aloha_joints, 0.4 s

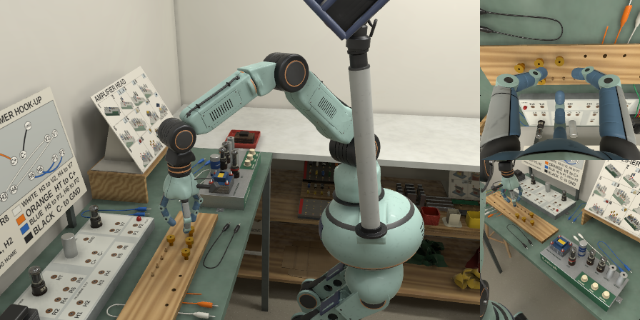R joints -49 31 76 -8 66 -14, 372 429 999, 0 0 -100, 41 91 0, 44, tips 0 -31 146, 26 15 146, -26 15 146. Torso joints 241. Base. Camera -87 1375 1668, 27 -86 -42, -96 -29 -1
[-0.856, 0.548, 1.335, -0.136, 1.154, -0.245, 0.31, 0.000, -0.031, 0.146, 0.026, 0.015, 0.146, -0.026, 0.015, 0.146, 0.241, 0.000, 0.000, 0.000]

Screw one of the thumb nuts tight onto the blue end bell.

[-0.847, 0.589, 1.386, -0.140, 1.061, -0.240, 0.33, 0.000, -0.032, 0.147, 0.027, 0.016, 0.146, -0.027, 0.015, 0.146, 0.241, 0.000, 0.000, 0.000]
